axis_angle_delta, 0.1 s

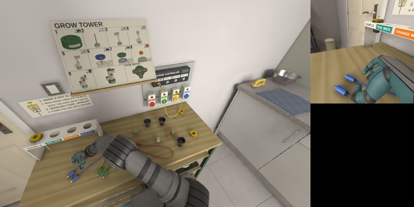R 429 453 48, -43 49 -76, 75 66 -1, 16, tips 13 19 90, 14 59 91, 5 37 62. Base. Head -20 40. Camera 20 131 744, 72 -26 -64, -34 -94 0

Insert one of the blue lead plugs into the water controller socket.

position: -1.0 0.3 -0.8; rotation: -0.11 -0.01 0.99 0.5; gripper: 1.4; thumb: 0.1 0.2 0.0; index: 0.0 -0.2 0.0; middle: 0.0 0.0 -0.1
